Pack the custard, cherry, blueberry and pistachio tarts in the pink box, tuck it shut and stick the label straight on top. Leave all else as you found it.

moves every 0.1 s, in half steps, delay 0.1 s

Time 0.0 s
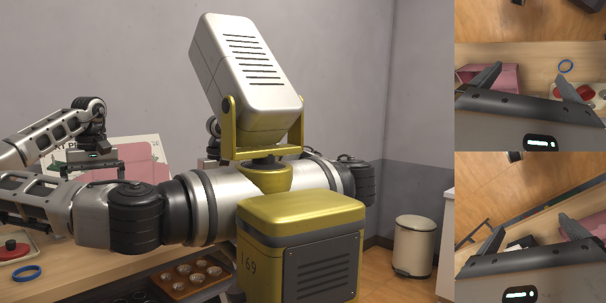C511 R494584487500600500409500458110e559560498 L421571451500600500409500457110e391545391

hold
R500494500 L500494500
R500482500e500482500 L500482500e500482500
R500466500e500466500 L500466500e500466500
R500454500e500456500 L500454500e500456500
R500450500e498454499 L500450500e501454503
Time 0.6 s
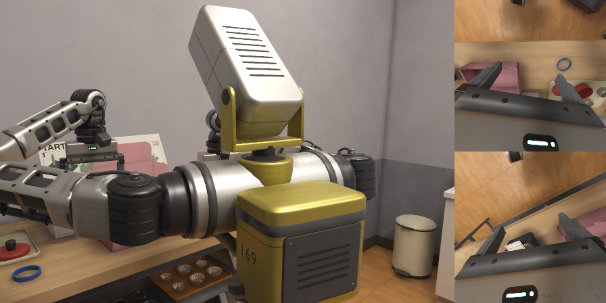C511 R494578487500600500409500458110e559553498 L421564451500600500410500457110e391539392

R500450500e500452500 L500450500e501454503
R500454500e500454500 L500454500e500454500
R500456500e500456500 L500456500e500454500
R500462500e502460501 L500462500e499458497
R500476500e503470499 L500476500e499468497
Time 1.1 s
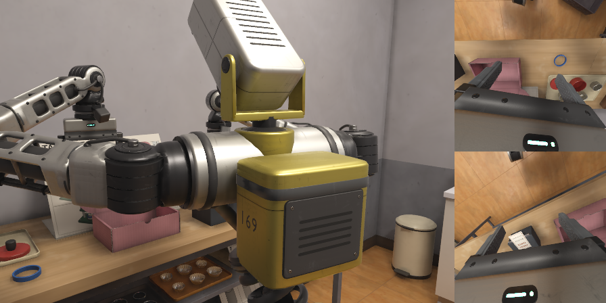C511 R494566487500600500409500458110e559543498 L421552451500600500409500457110e391529392

hold
R500500500
hold
hold
hold
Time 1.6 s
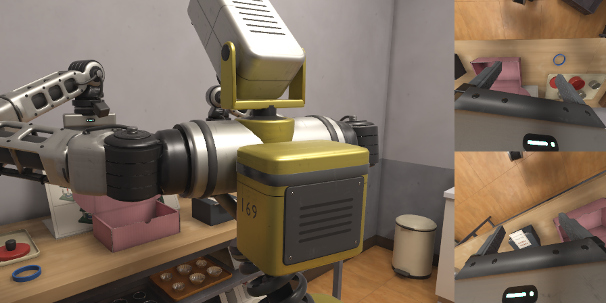C511 R494564487500600500409500458110e559540498 L421551451500600500409500457110e391525391

L500482500e501486498
L500462500e504468500
L500440500e508454502
L500428500e512448504
L500434500e512450502
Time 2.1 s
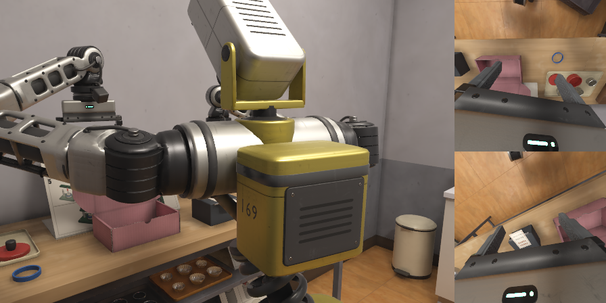C511 R494564487500600500409500458110e559540498 L421541451500600500410500457110e392519392

L500452500e510460499
L500474500e506476497
hold
hold
hold
